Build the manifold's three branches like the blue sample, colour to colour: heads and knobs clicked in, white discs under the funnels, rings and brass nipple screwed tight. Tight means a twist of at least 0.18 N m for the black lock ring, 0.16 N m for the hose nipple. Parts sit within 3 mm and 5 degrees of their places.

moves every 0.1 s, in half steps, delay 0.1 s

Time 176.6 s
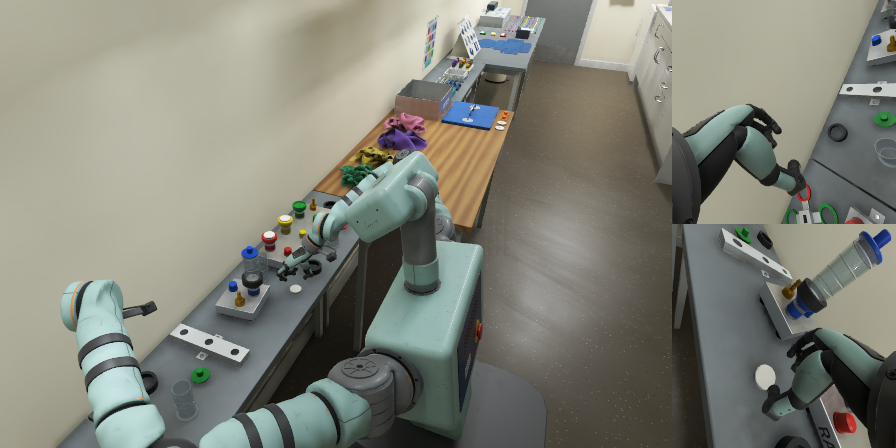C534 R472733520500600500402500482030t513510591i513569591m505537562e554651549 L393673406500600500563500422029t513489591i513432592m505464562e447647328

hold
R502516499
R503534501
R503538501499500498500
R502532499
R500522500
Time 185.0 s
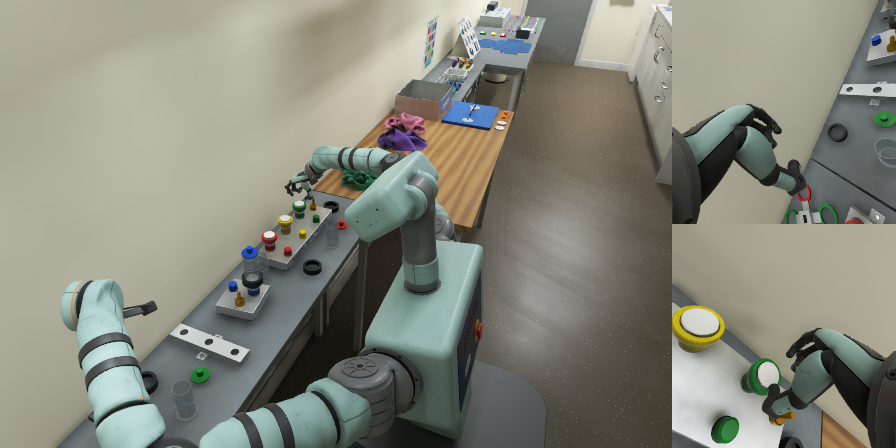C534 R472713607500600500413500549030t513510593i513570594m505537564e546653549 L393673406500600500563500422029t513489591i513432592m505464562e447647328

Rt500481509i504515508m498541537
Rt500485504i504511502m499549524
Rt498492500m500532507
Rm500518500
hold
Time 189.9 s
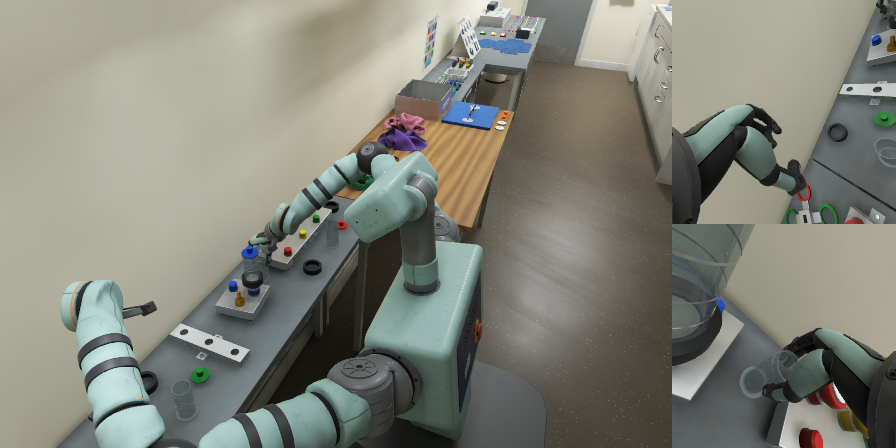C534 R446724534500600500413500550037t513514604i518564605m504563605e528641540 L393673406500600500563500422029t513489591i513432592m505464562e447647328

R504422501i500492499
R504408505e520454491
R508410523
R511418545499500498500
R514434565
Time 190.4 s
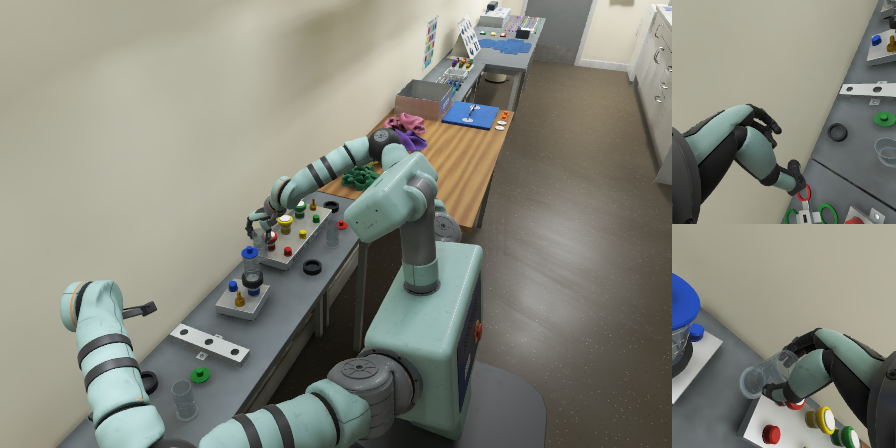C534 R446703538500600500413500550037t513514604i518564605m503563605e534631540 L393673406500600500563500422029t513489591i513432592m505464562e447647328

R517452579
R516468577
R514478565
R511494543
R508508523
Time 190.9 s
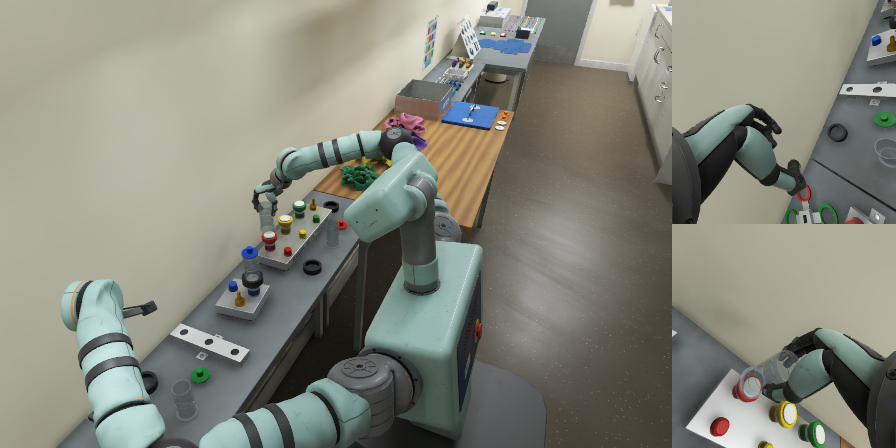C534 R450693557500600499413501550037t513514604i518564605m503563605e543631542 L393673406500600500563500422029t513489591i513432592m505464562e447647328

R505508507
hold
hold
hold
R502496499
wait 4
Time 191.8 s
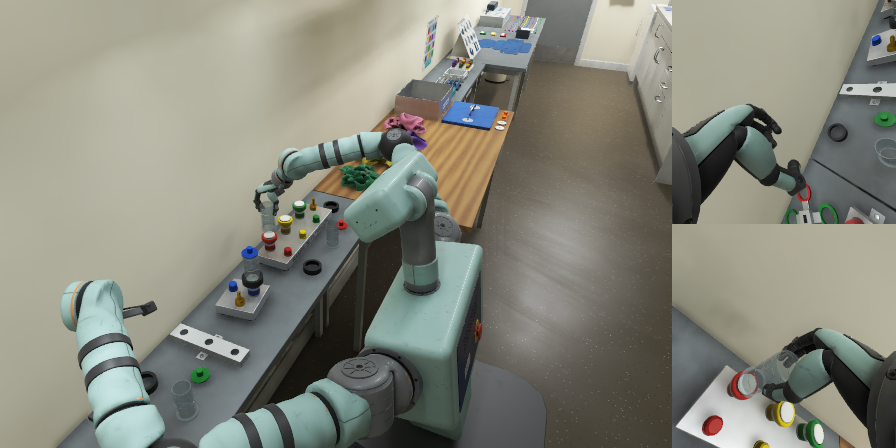C534 R450695559500600500413500550037t513514604i518564605m503563605e543633543 L393673406500600500563500422029t513489591i513432592m505464562e447647328

R500510500
R500526500
R500528500
R502524499
R504512499
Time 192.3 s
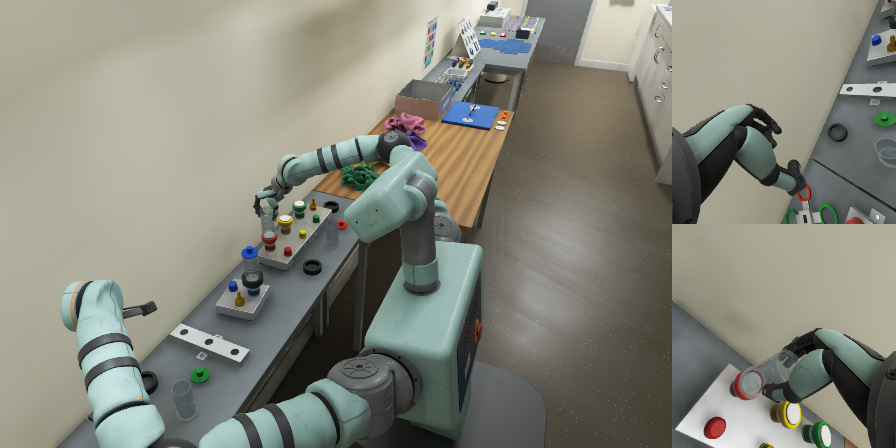C534 R450700559500600500413501550037t513514604i518564605m503563605e542634543 L393673406500600500563500422029t513489591i513432592m505464562e447647328

R504502499
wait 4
Rt501506500i500496500m500498500
R502496499t500501500i500500501m500500501
Rt500499500i500501500m500501500
Rt500499500i500502500m500502500
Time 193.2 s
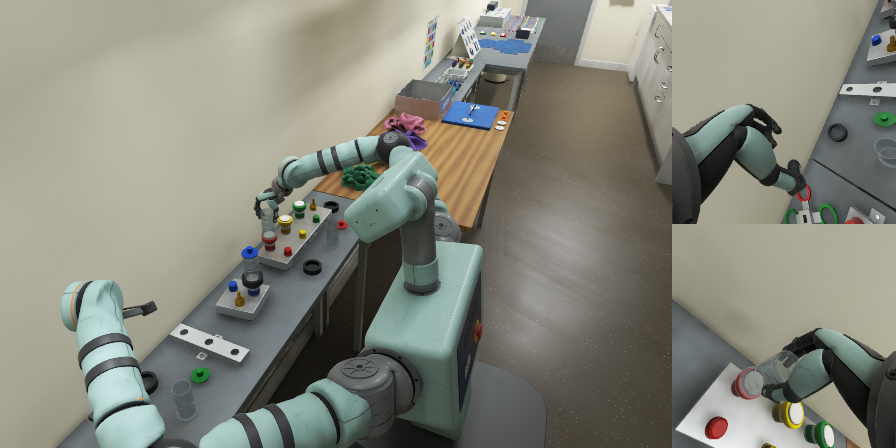C534 R450701559500600500413500550038t513513605i518564606m503563605e541635543 L393673406500600500563500422029t513489591i513432592m505464562e447647328

Rt500498499i500502499m500502499
Rt500497500i500503500m500503500
Rt500494500i500506500m500507500
Rt500496500
Rt500498500
R502492499
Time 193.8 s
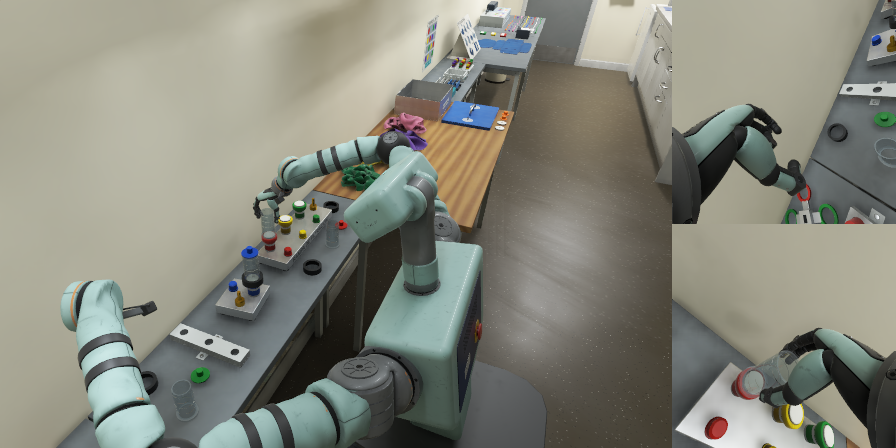C534 R450702559500600500413500550051t513507604i518571606m503571605e541635543 L393673406500600500563500422029t513489591i513432592m505464562e447647328

R504468499e498486494
R502442493t500498500i500503499m500503500
R496434463497500503500t500492500i500508499m500508500
R490438434494502506500t500489500i500511500m500511500
R485446414492504507500
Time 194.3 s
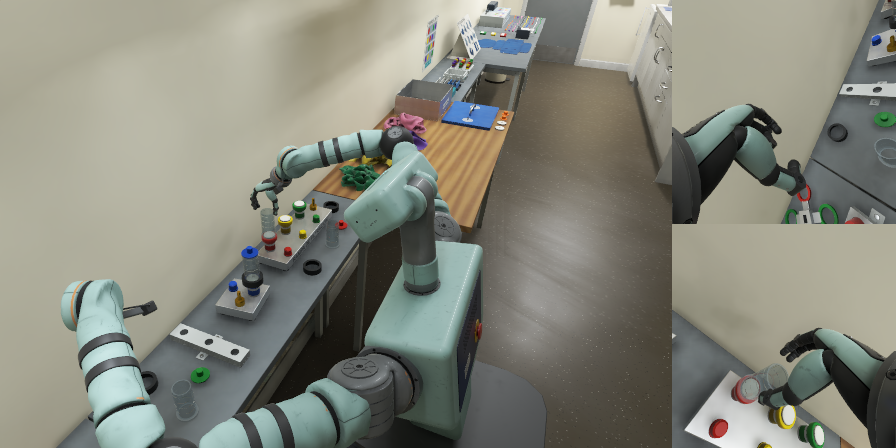C534 R449690554499600498413500550061t513503604i518577605m503576605e543631542 L393673406500600500563500422029t513489591i513432592m505464562e447647328

R483454402490504508500
R481458401488504508500e478468478
R478462400488504508500
R474470399490504508500
R467478399490504508500
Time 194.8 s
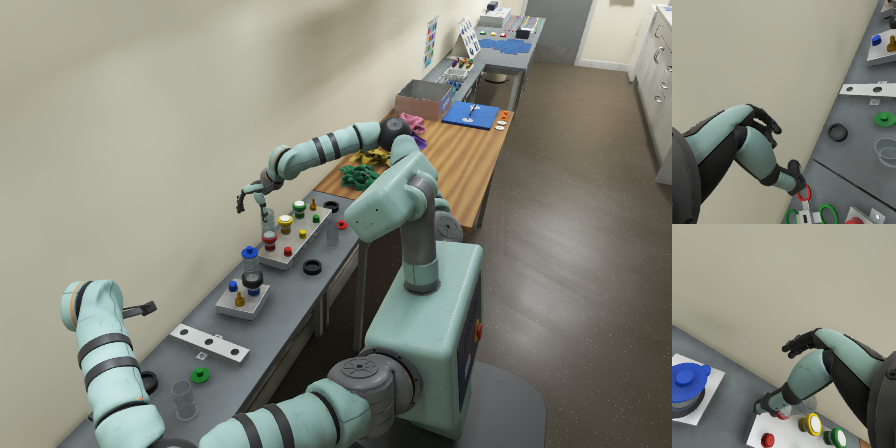C534 R443679527491599489416498554075t513496604i518583606m503583605e540623537 L393673406500600500563500422029t513489591i513432592m505464562e447647328

R462484401488504508500
R457490401488504508500
R456494403488506508500e438484454
R454496404488506508500
R454498404490504508500
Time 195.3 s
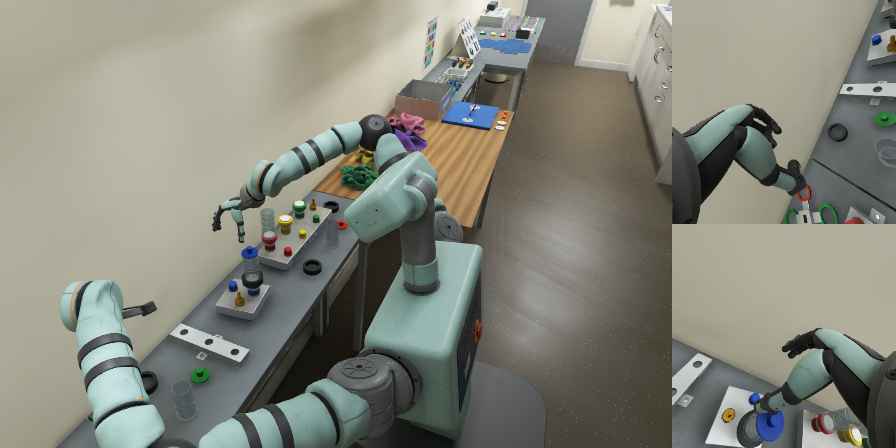C534 R431677500483596479419498558075t513496604i518583606m503583605e526617527 L393673406500600500563500422029t513489591i513432592m505464562e447647328

R454498404491504510500
R454498404489504510500
R455500406489504510500
R453510408489504510500e442512436
R451524413489504510500e442522436
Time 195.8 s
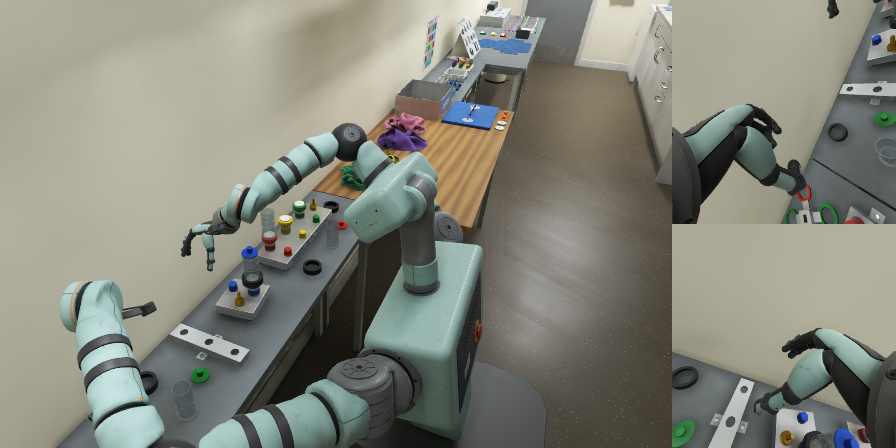C534 R417677472475592471421498562075t513496604i518583606m503583605e509617511 L393673406500600500563500422029t513489591i513432592m505464562e447647328

R452542421489504510500e438538437
R452558430489506510500
R454572442489506510500
R458580451489504510500
R460584457489504510500
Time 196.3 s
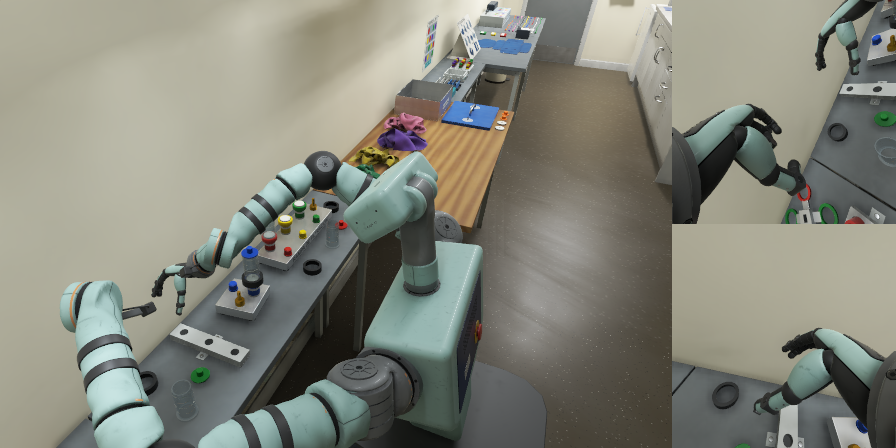C534 R403693452466587463424498566075t513496604i518583606m503583605e494627495 L393673405500600500563500422029t513489591i513432592m505464562e447647328

R460586457489504510500
R459588455491506510500e465594442
R460586457491506510500e474596437
R465580461491504510500e482598441
R470570468491504510500
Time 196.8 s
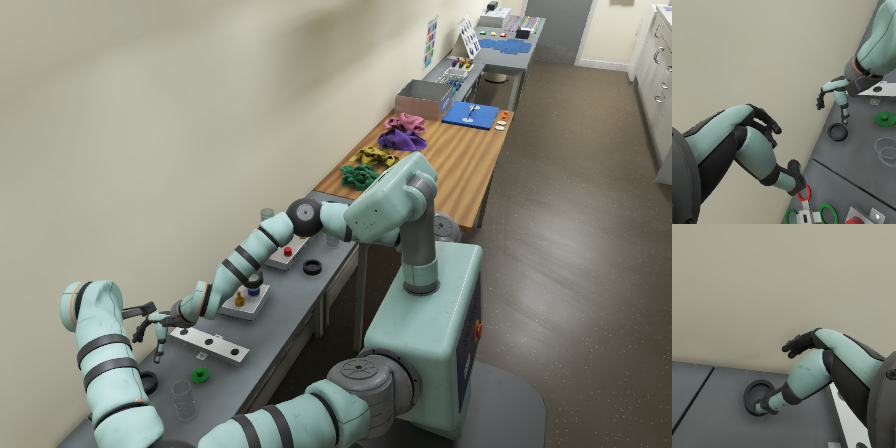C534 R391717438458580456427500569075t513496604i518583606m503583605e484650480 L393673405500600500563500422029t513489591i513432592m505464562e447647328

R480552479
R490534491
R497516499
R503502503499500503500
hold
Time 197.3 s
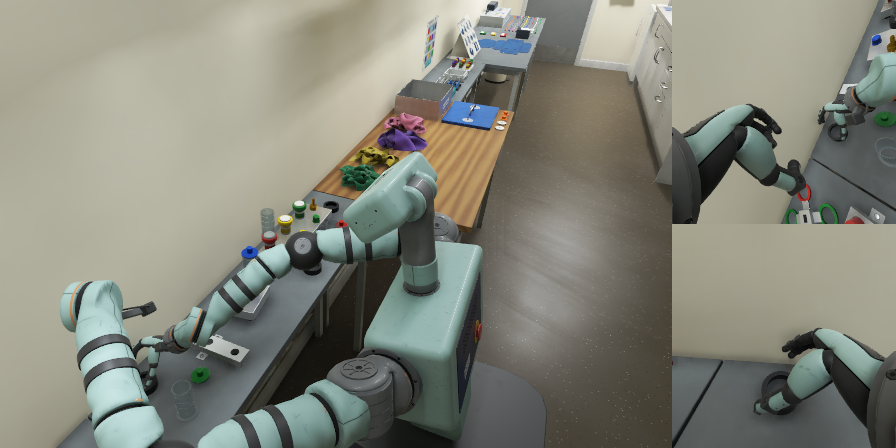C534 R386728433455577454428500570075t513496604i518583606m503583605e483666470 L393673406500600500563500422029t513489591i513432592m505464562e447647328

hold
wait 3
R508496504
hold
R505496502
hold
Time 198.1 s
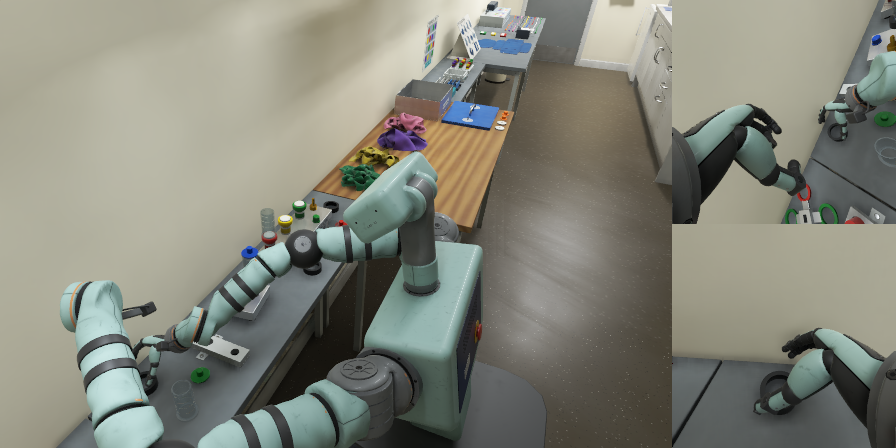C534 R386728434455577454428500570075t513496604i518583606m503583605e483666472 L393673406500600500563500422029t513489591i513432592m505464562e447647328

hold
R507516502e502530499
R508534504e504550499
R506536504e506552494
R505532502t500504500i500498500m500497500e508548487
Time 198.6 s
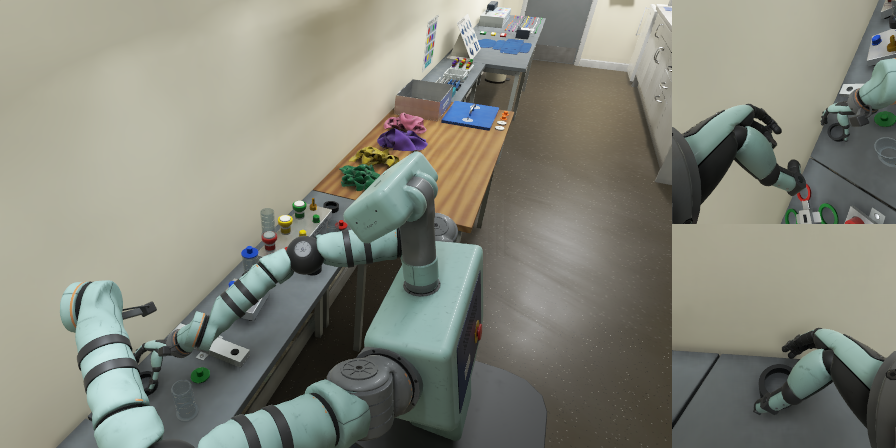C534 R387733434455577454428500570075t513496604i518583606m503583605e484671472 L393673406500600500563500422029t513489591i513432592m505464562e447647328

R505522502t500506500i500496500m500495500e506536487
R504510501i500496500m500495500e505524490
Rt500505500i500496500m500495500
Rt500506500i500496500m500495500
Rt500506500i500496500m500495500
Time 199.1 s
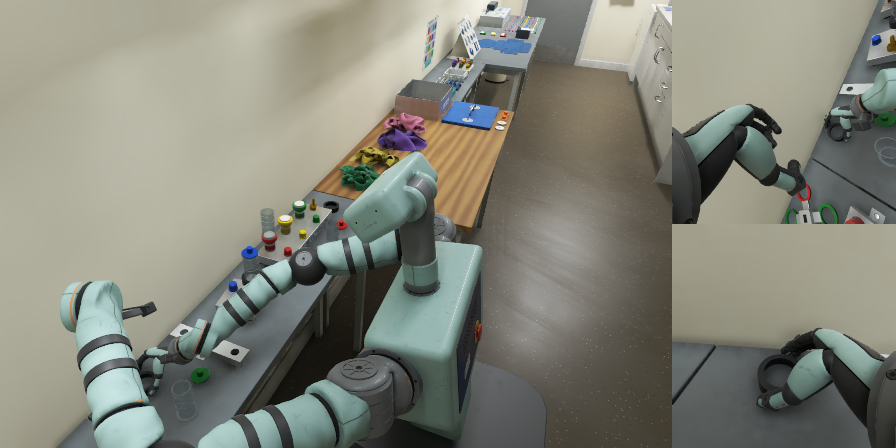C534 R386738434455577454428500570062t513502604i518578606m503577605e485678470 L393673406500600500563500422029t513489591i513432592m505464562e447647328

Rt500505500i500496500m500495500
R507496502t500501500i500496500m500499500
Ri500496500
Ri500496500
Rt500503500i499500500
Rt500509500i500497500m500497500
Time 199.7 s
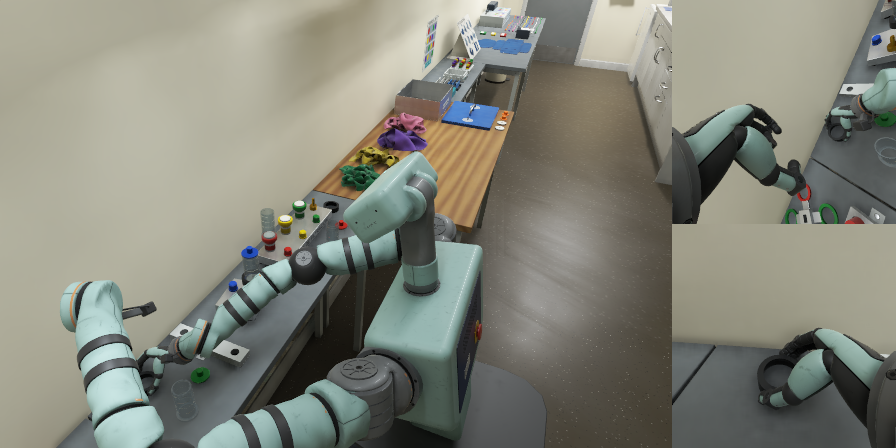C534 R387738434455577454428500570055t513505604i518572606m503574605e485678471 L393673406500600500563500422029t513489591i513432592m505464562e447647328

Rt500514500i500494500m500496500
R505492502t501515499i500492499m500495499
R510470509i500491499m500494499e497488527
R517444518e494468557
R531430540500496500500
R547428562499492498500t500514499i499492500
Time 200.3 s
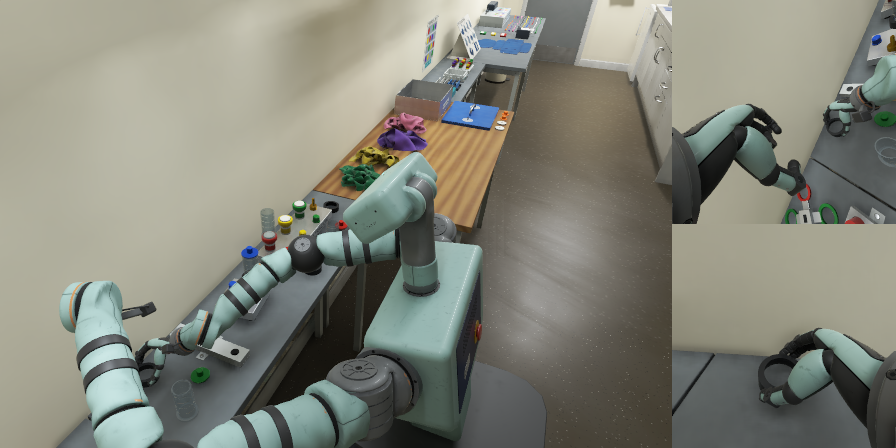C534 R389730437455577454428499570052t513507605i518571605m503573605e484674477 L393673405500600500563500422029t513489591i513432592m505464562e447647328

R556430571499492498500
R556430571500492500500
R554430570500492500500e537440589
R552430571499492498500e545436580
R553432573499492498500e551442575
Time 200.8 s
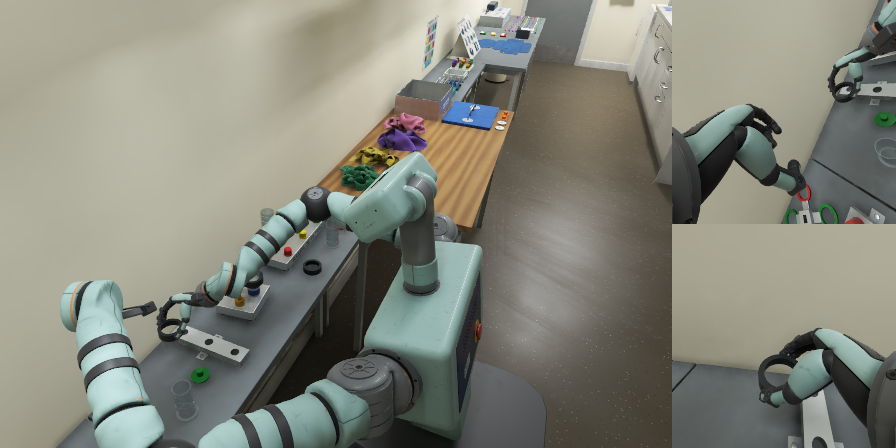C534 R402712456458576451424499565052t513507605i518572605m503573605e491657507 L393673406500600500563500422029t513489591i513432592m505464562e447647328

R555432572499490498500e559446573
R555432572499490498500e562446563
R553432573499492498500
R553432573502492499500
R553434573502492499500
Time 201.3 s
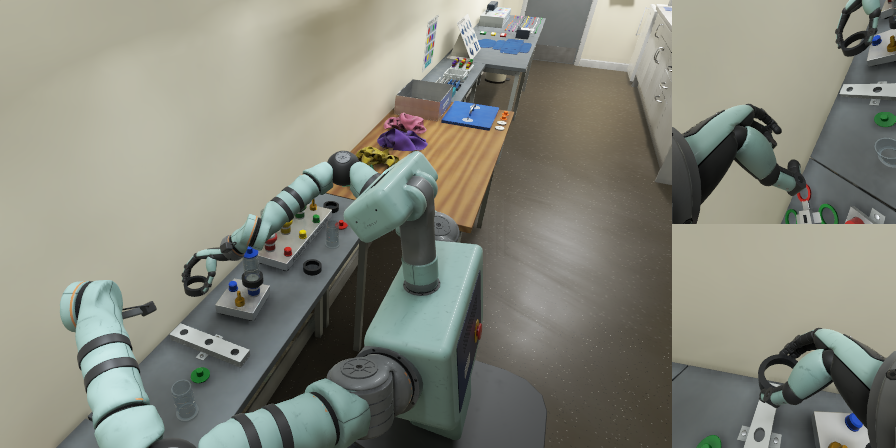C534 R416693476462577448419500559052t513507605i518572605m503573605e507642526 L393673406500600500563500422029t513489591i513432592m505464562e447647328

R552438577499492498500
R552448584499492498500
R550462591499492498500e579480534
R547476598500492500500e574492530
R544490601500492500500
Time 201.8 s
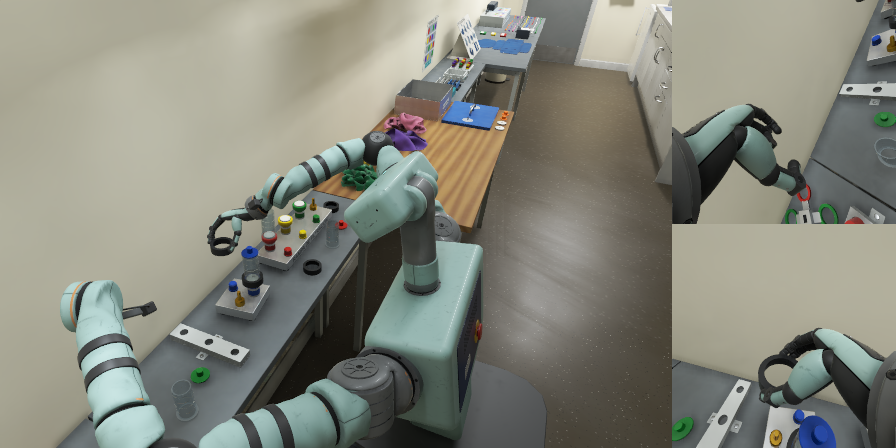C534 R429681499466577446415500553052t513507605i518572605m503573605e529633538 L393673406500600500563500422029t513489591i513432592m505464562e447647328

R539500601499492498500
R537506601500492500500
R537506601500492500500
R537506601500492500500
R537508601500492500500
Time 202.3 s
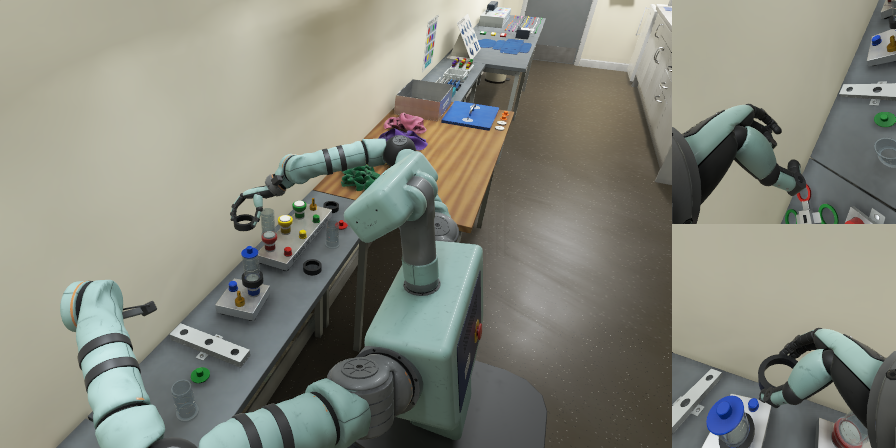C534 R439682527470577443412500547052t513507605i518572605m503573605e546639546 L393673406500600500563500422029t513489591i513432592m505464562e447647328

R537508600500492500500
R536508598502492499500
R533510590502492499500
R528512575500492500500
R519516548e491528503
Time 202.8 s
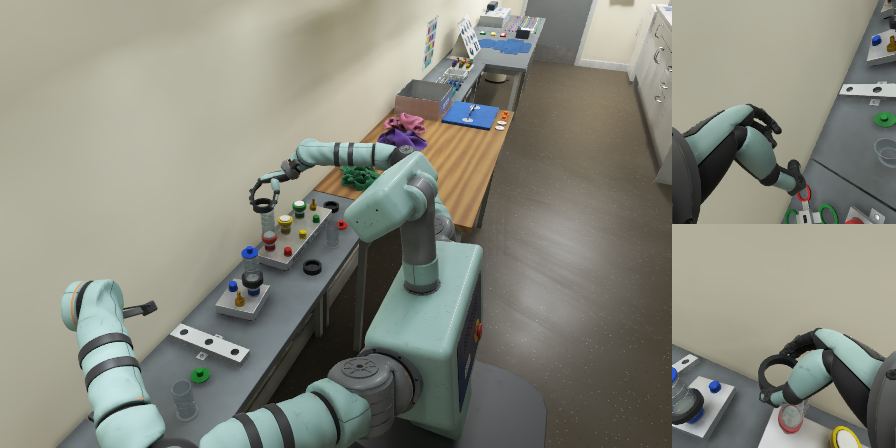C534 R449685554475577441408501540052t513507605i518572605m503573605e552648549 L393673406500600500563500422029t513489591i513432592m505464562e447647328

R510520524e497532503
R505512507e494520502
R502502499
hold
hold
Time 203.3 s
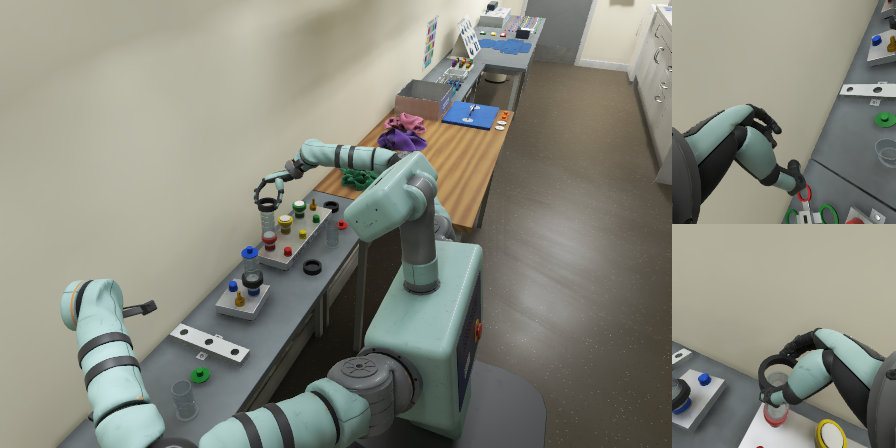C534 R450688559476577441408501539052t513507605i518572605m503573605e552653549 L393673406500600500563500422029t513489591i513432592m505464562e447647328

hold
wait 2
R499496496
hold
R501496496
hold
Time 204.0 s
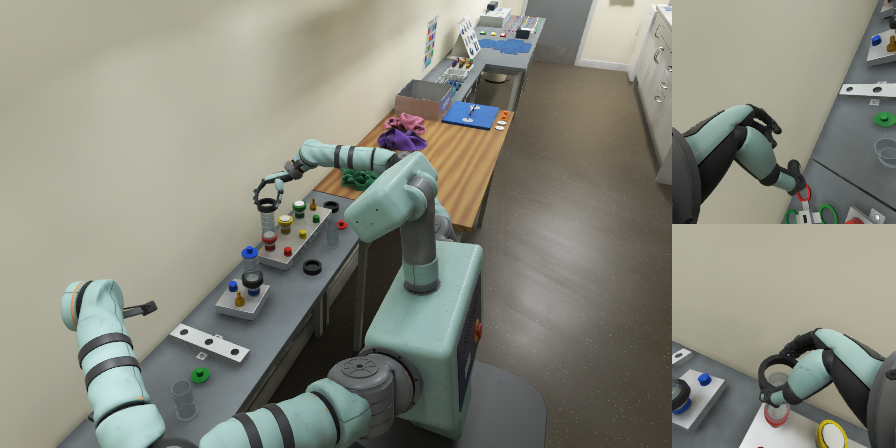C534 R450689559476577441408501539052t513507605i518572605m503573605e551653549 L393673406500600500563500422029t513489591i513432592m505464562e447647328

hold
hold
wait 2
R503506497
R503516497
R501518497
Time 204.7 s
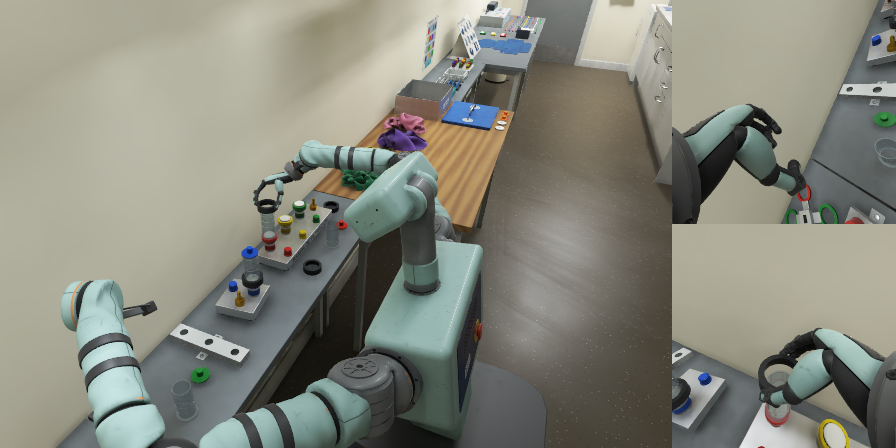C534 R450690558476577441408501539052t513507605i518572605m503573605e551653549 L393673406500600500563500422029t513489591i513432592m505464562e447647328

R501518497e496524501
R504520499
R504520499
R501518497
R501516497e494520500
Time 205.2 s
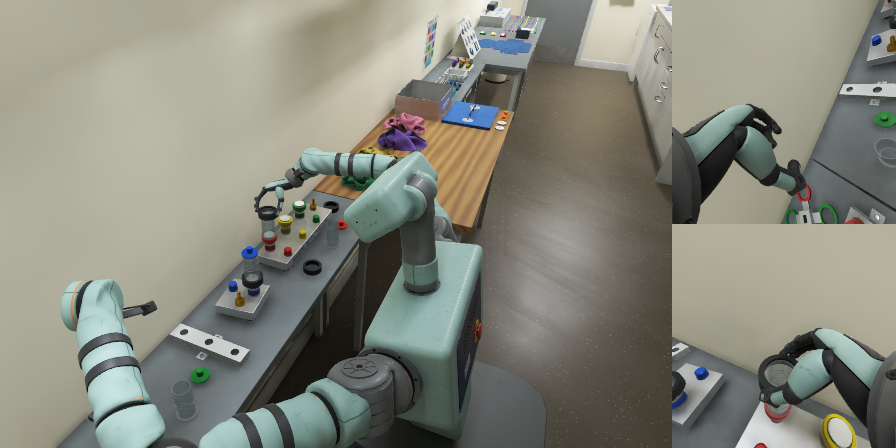C534 R450696558476577441408501539052t513507605i518572605m503573605e552658550 L393673406500600500563500422029t513489591i513432592m505464562e447647328

hold
R502500499
hold
hold
R501518497
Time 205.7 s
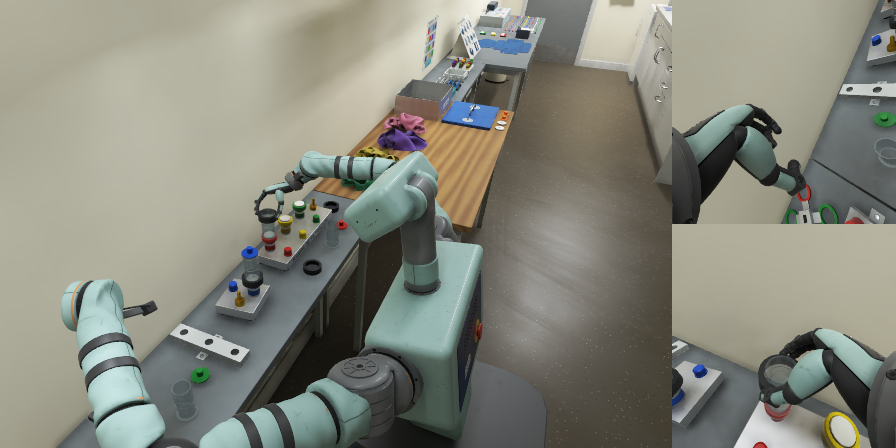C534 R450698558476577441408501539052t513507605i518572605m503573605e551660550 L393673406500600500563500422029t513489591i513432592m505464562e447647328

R501538497
R502548499
R504550499
R504542499e493536498
R501530497
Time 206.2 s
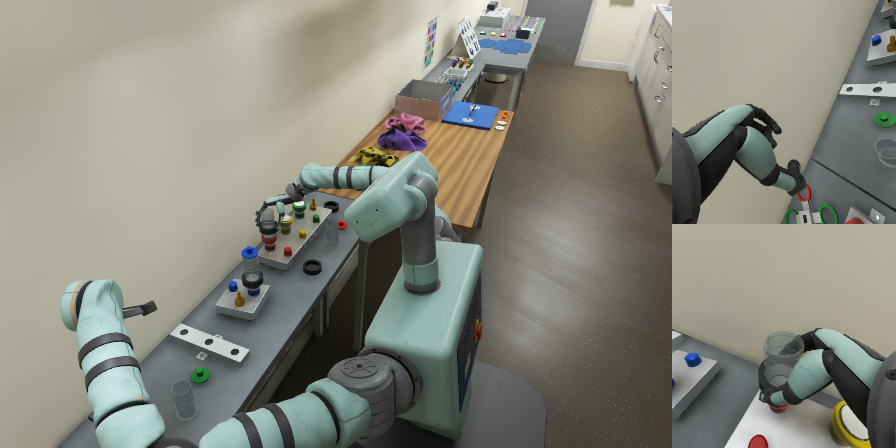C534 R450710558476577441408501539052t513507605i518572605m503573605e551665550 L393673406500600500563500422029t513489591i513432592m505464562e447647328

R501522497
R501518497500502500500
R502510499502516499500
R504500499502530499500
R503500497500536500500
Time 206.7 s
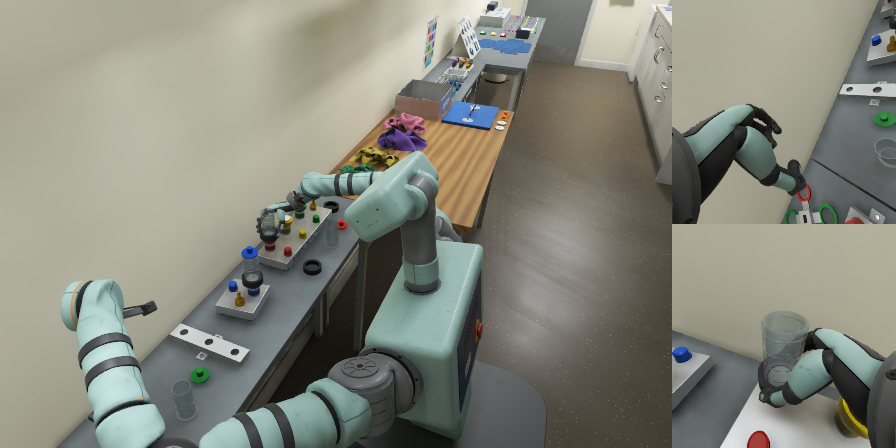C534 R450715558471577444411500546052t513507605i518571605m503573605e552669550 L393673406500600500563500422029t513489591i513432592m505464562e447647328

R503500497500538500500
R504500499500538500500
R503500497500536500500
R505500496499536498500
R505500496500534500500t499511499i500494500m500496500
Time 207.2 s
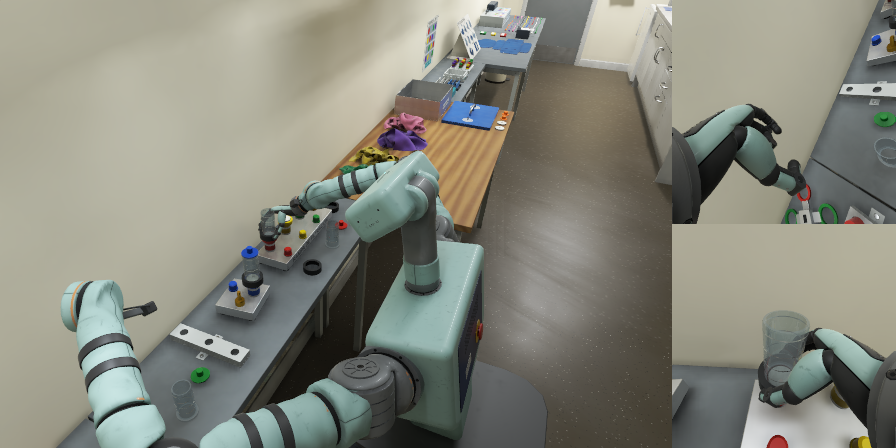C534 R450715558454577457432500573052t513507605i518572605m503573605e555657550 L393673406500600500563500422029t513489591i513432592m505464562e447647328

R503498497501522502500t500503500i500498500m500498500
R502496499t500499500i499500500m499500500
Rt501498500i500501500m500501500
Rt500498500i500502500m500502500
Rt500498500i500503500m500503500
Rt500494500i500506500m500505500
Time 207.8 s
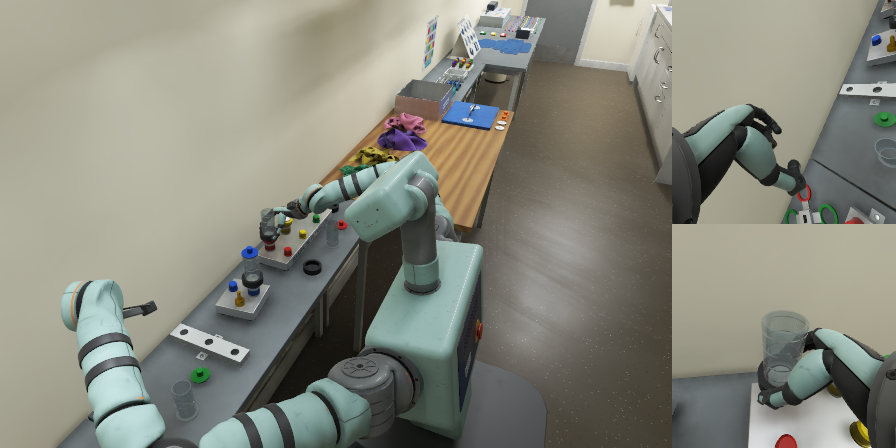C534 R450715559448577463442500582057t513505604i518574605m503575605e556656550 L393673406500600500563500422029t513489591i513432592m505464562e447647328

Rt500494500i500506500m500505500
hold
R503496497
R511498488
R521500482t499499500
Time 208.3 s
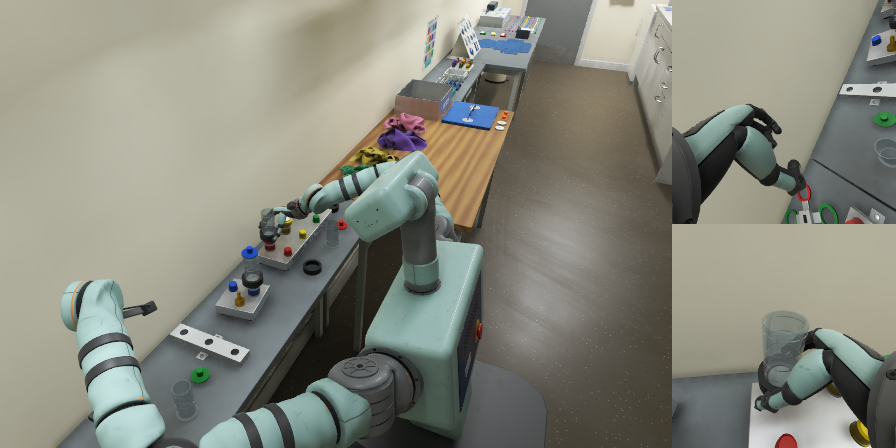C534 R450715558448577463442500582069t513498604i518580605m503580605e556656550 L393673406500600500563500422029t513489591i513432592m505464562e447647328

R532500493
R541500507
R547498503i499495501m500496501
R543496496i499493501
R511498513i499491502
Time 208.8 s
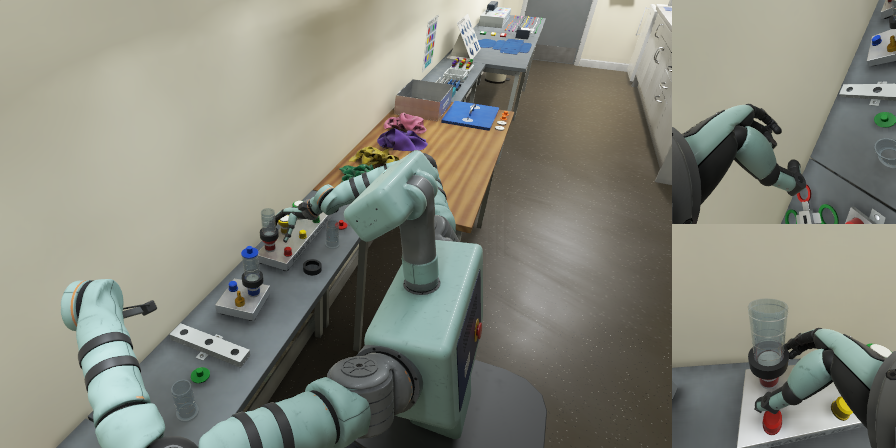C534 R459715558448577464442500582073t512497604i518587604m503581605e564654550 L393673406500600500563500422029t513489591i513432592m505464562e447647328

R476500540i500490502
R454500552i500495501
R450498545i500501500m500501500e434498499
R468496511
R486492477501500502500t501504501i500503500
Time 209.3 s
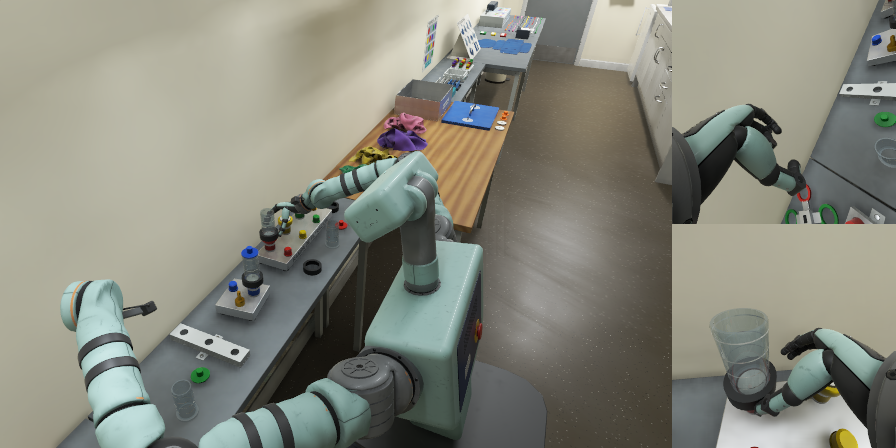C534 R451716568448577463442500581074t510492603i517578606m503580605e555654550 L393673406500600500563500422029t513489591i513432592m505464562e447647328

R482494466t504507502
R477498465t506508502
R501498460t506510502
R529496456t506510502
R545496478t502504501
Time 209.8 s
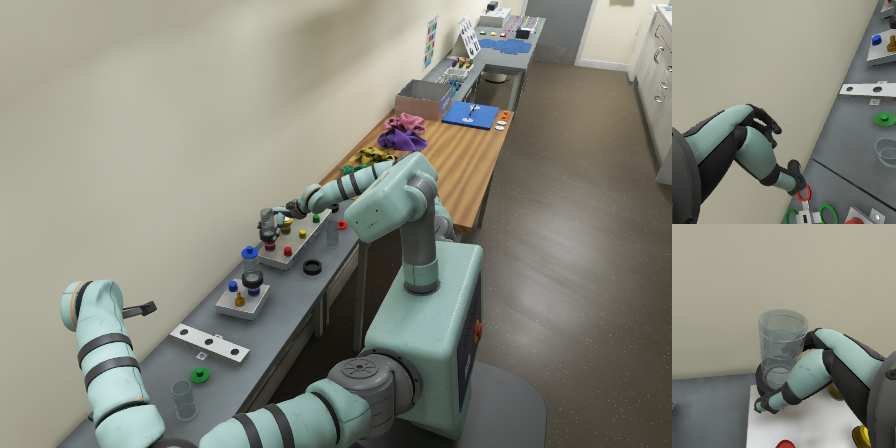C534 R450716558448577463442500581069t513499605i517580606m503581605e554655550 L392673406500600500563500422029t513489591i513432592m505464562e447647329

R547496503t499499500
R547498503t498497499i500496500m500497500
R543496496i500494501m500497500
R512498515i501492501m500499500
R475498538i501492501
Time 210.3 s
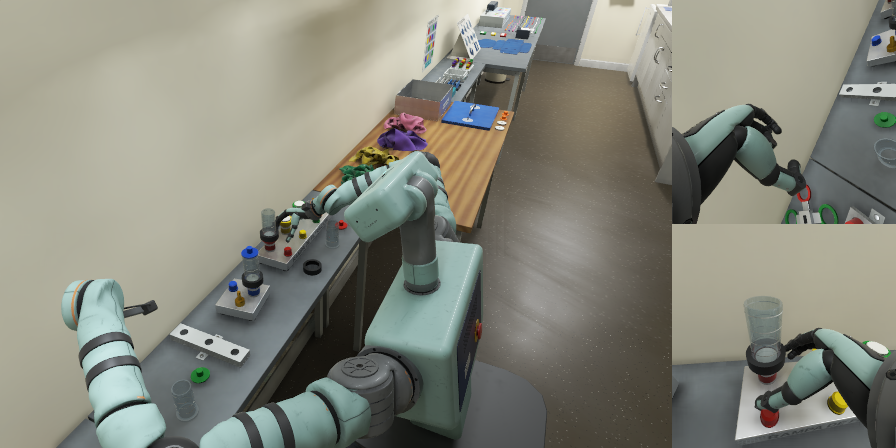C534 R461716559448577463442500582070t513499604i517583605m503580605e565653550 L393673406500600500563500422029t513489591i513432592m505464562e447647328

R454500550i501497500
R450498545i500501500e432494498
R468496511
R486494479i500502500
R480498467
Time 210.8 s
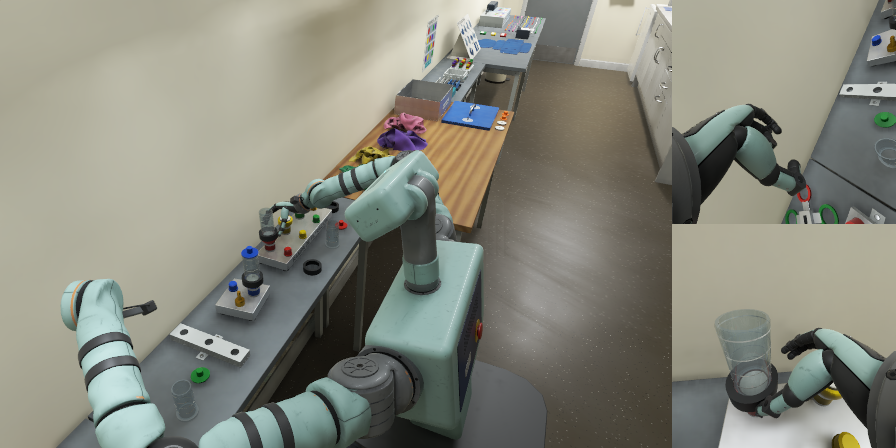C534 R451716566448577462441500581073t510494603i518580605m503580605e554652549 L393673406500600500563500422029t513489591i513432592m505464562e447647328

R476498468t504505501
R499498460t505506502
R527498457t505507502
R545496478t501503501
R547494503t499499500
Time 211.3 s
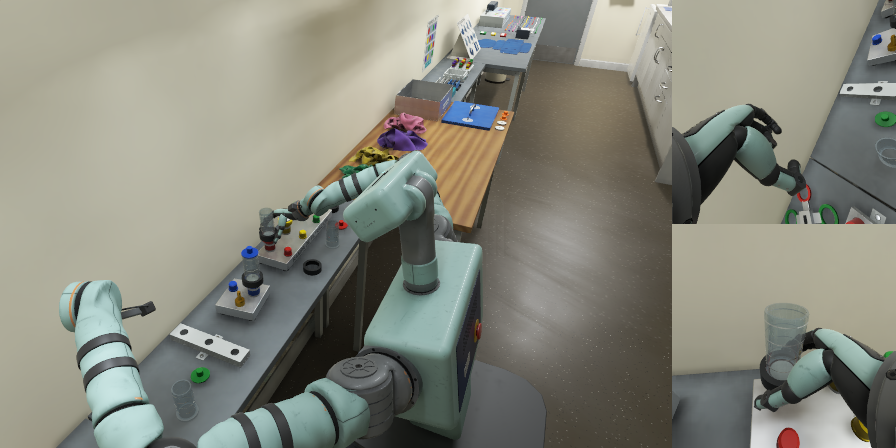C534 R452716557448577463442500581069t514500605i518581605m503582605e556655550 L392673406500600500563500422029t513489591i513432592m505464562e447647328

R549498502
R543498496i499495501m500497500
R512498515i499492502m500499500
R478498535i500491502
R476498529i500496501
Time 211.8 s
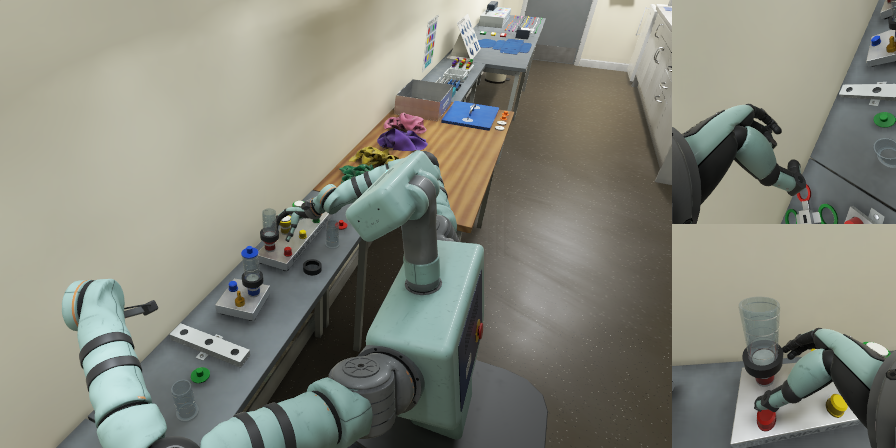C534 R459716561448577463442500581069t513498605i517581605m503580605e564652550 L393673406500600500563500422029t513489591i513432592m505464562e447647328

Ri500501500
hold
hold
hold
hold
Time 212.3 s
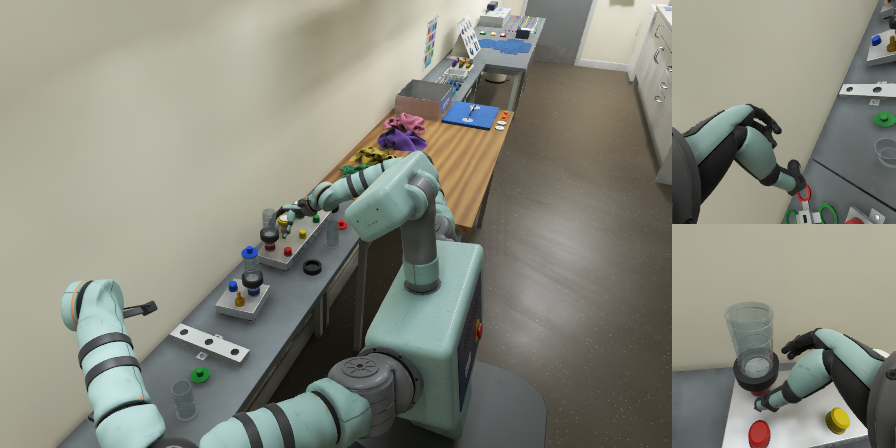C534 R457716564448577463442500581069t513498605i517580606m503580605e560652550 L393673406500600500563500422029t513489591i513432592m505464562e447647328

R477498520
R457498536e435490497
R467496509
R483494476t500502500
R482496466t503506501
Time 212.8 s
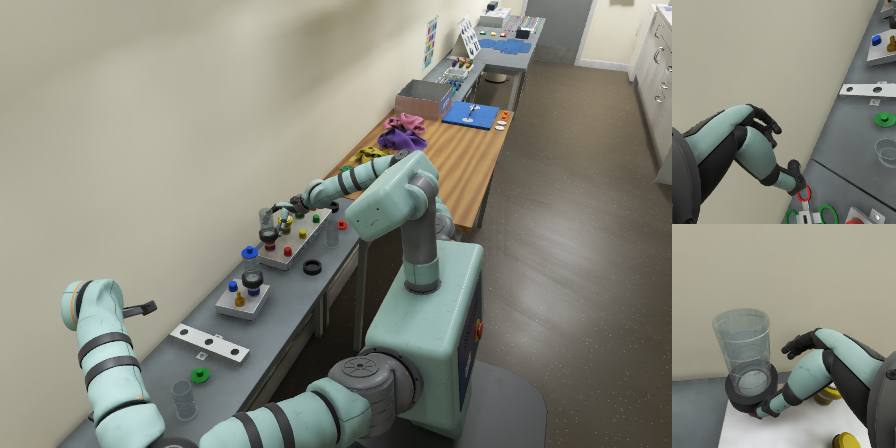C534 R451716566448577462441500581075t510493604i517580606m503580605e553651549 L393673406500600500563500422029t513489591i513432592m505464562e447647328

R478498467t504507501
R501498460t504509502
R529496456t504509502
R543496479t501503501
R547496503t500499500
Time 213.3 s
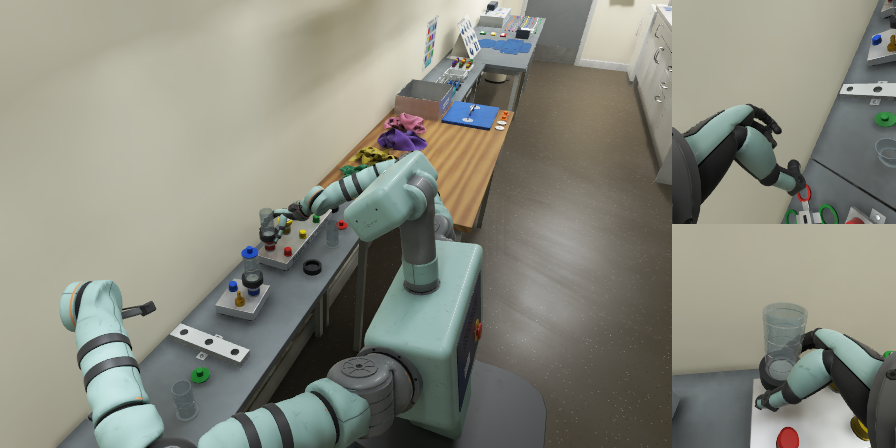C534 R452716557448577463442500581069t514501605i518582605m503582605e556654550 L392673406500600500563500422029t513489591i513432592m505464562e447647328

R547498503t499497499i500497500
R541498496i500494501
R511498513i501493501
R475498538i501492501
R454498550i500497500e432488500
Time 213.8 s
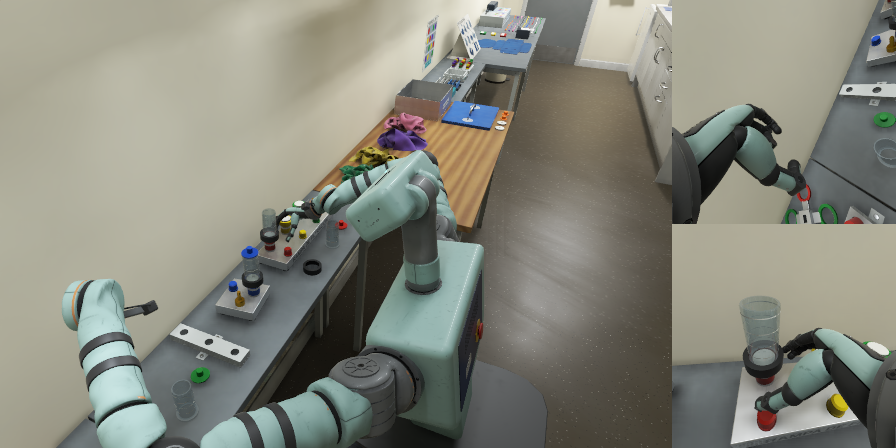C534 R459716561448577463442500581070t513498604i518580605m503581605e563652550 L393673406500600500563500422029t513489591i513432592m505464562e447647328

R450498545i500501500e431490496
R469494513
R486494479
R481496469t503505501
R476498468t504506502
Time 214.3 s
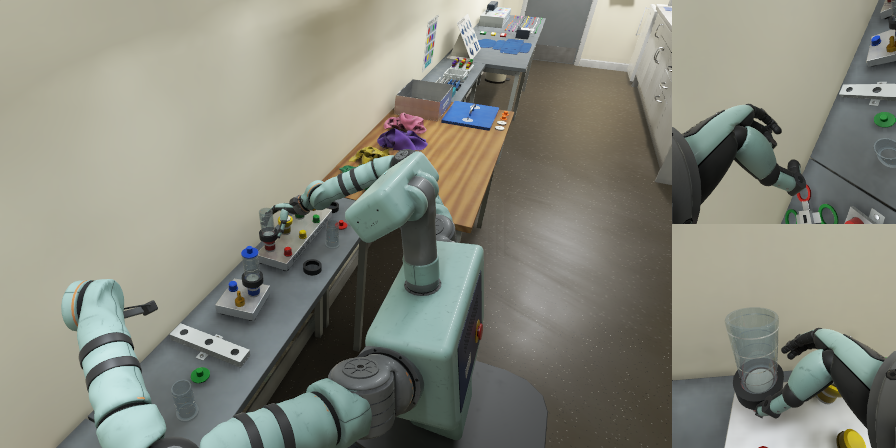C534 R451716565448577462441500581073t510494603i518580605m503581605e553651549 L393673406500600500563500422029t513489591i513432592m505464562e447647329

R499498460t505507502
R527498457t505508502
R545496478t502503500
R547494503t499499500
R547498503t498498499
